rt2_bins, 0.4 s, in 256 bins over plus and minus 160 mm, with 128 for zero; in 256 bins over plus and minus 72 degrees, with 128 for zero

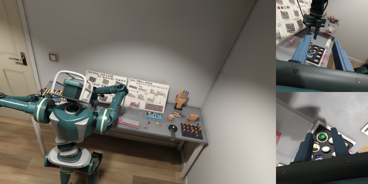R 433 -32 56, 0 0 -100, -70 -71 0, 35. L 329 242 187, 26 -97 1, -97 -26 1, 44. Base. Camera -843 -384 1369, 78 -2 -63, 10 -98 16

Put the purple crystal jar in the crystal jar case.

0 154 56 126 128 128 128 172 128 128 128 128 128 128 154 128 128 128
